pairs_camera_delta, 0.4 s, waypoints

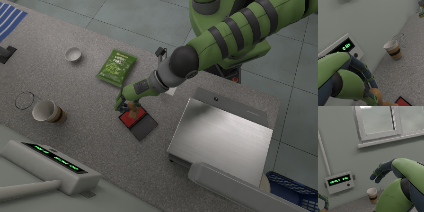R -161 -445 538, 14 95 29, -85 27 -46, 118, tips 15 -28 141, 23 110 144, 6 110 144. L -89 -2 579, -23 42 88, 91 -23 34, 27, tips 15 -20 147, 23 -63 144, 5 -62 144. Camera 714, -5 -33 -94

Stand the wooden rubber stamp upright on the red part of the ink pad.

R: position x=+0 y=+0 z=+0 | L: position x=-25 y=+5 z=+53 rotation rx=+1.0 ry=+5.4 rz=+16.8 grip=-15 thumb thumb_x=+2 thumb_y=-16 thumb_z=+1 index index_x=-1 index_y=+12 index_z=-4 middle middle_x=+0 middle_y=+5 middle_z=-2
